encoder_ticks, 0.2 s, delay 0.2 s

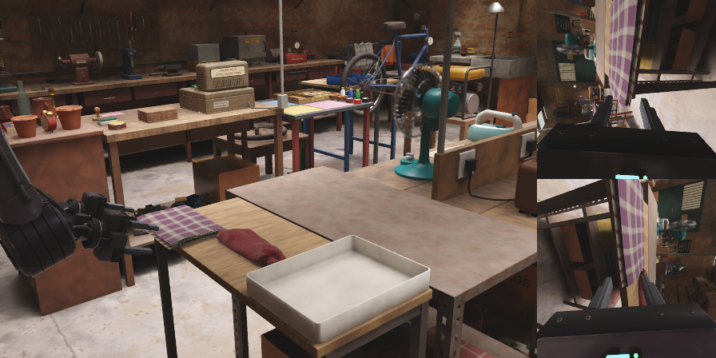R joints 17 29 -93 98 77 -35 -65, 434 -73 28, 93 0 -37, 37 0 93, 48. L joints -23 12 -41 105 43 -10 -88, 434 82 29, 93 0 -38, -38 -1 -93, 46. Torso joints 821. Base. Camera 22 -1152 526, 55 78 -30, 81 -59 -3
2237,2374,993,3164,2927,1648,1311,48,1785,2187,1577,3243,2533,1934,1052,46,821,0,0,2048

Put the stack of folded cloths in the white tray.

2204,2351,1011,3100,2922,1723,1342,48,1792,2183,1573,3180,2533,2019,1090,46,821,0,0,2048
